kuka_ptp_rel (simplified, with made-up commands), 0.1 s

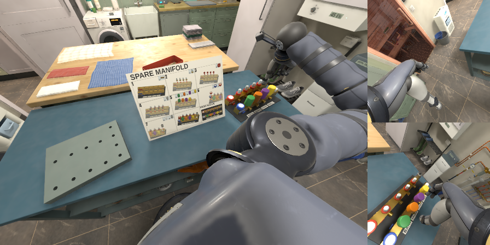R joints 98 126 -81 111 54 -99 75, 179 -703 193, 0 0 -100, -14 -99 0, 60, tips 14 9 124, 24 84 125, 6 84 126, -9 40 66, -21 39 59. L joints 58 134 -56 123 95 -53 30, 297 558 239, 0 0 -100, -88 -48 0, 96, tips 15 12 123, 21 -106 124, 4 -106 125, -13 -107 122, -28 -104 102. Torso joints 683. Base. Head -45 52. Camera 103 -53 527, 43 -43 -79, -71 -70 0

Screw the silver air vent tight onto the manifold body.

END
